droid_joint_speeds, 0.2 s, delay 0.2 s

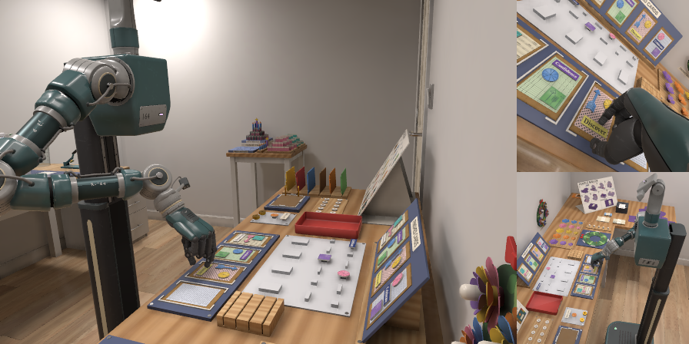R joints -13 55 -33 133 2 -67 62, 333 -186 26, -3 0 -100, 100 -5 -3, 13, tips 15 27 124, 16 66 125, 7 43 67, -10 41 59, -22 41 53. Torso joints 775. Base. Camera 740 -919 420, -31 93 -21, 95 31 -4

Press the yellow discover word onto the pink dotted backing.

[0.01, -0.05, -0.03, -0.09, 0.01, 0.03, -0.03, 0.88, 0.000, 0.000, 0.000, 0.000, 0.000, 0.000, 0.000, 0.000, 0.000, 0.000, -0.001, 0.007, 0.000, -0.002, 0.012, 0.000, 0.000, 0.000, 0.00]
